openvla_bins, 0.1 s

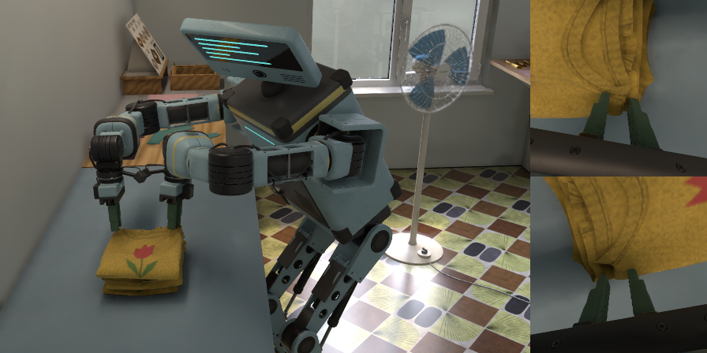R -398 128 1575, 4 97 25, 7 25 -97, 25. L -246 126 1593, -9 96 26, 24 -23 94, 25. Base. Camera 853, 0 -92 -40

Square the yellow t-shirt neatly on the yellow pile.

128 128 128 128 128 128 57 128 129 128 128 128 128 57 128 128 128
